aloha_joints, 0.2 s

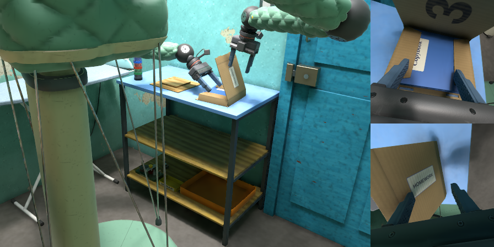R joints 67 17 -91 98 -107 76 -126, 646 157 841, -9 17 -98, 44 -88 -19, 71. L joints -4 47 -22 110 81 -45 126, 598 264 730, 34 -71 -61, -90 -43 0, 88. Torso joints 762. Base. Camera -290 -973 1215, 47 78 -40, 86 -51 2
[-0.067, 0.829, -0.385, 1.919, 1.406, -0.794, 2.204, 0.80, 1.170, 0.303, -1.593, 1.715, -1.865, 1.329, -2.191, 0.65, 0.762, 0.000, 0.000, 0.000]

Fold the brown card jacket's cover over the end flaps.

[-0.063, 0.827, -0.391, 1.915, 1.400, -0.802, 2.214, 0.80, 1.158, 0.274, -1.613, 1.696, -1.895, 1.323, -2.173, 0.65, 0.761, 0.000, 0.000, 0.000]
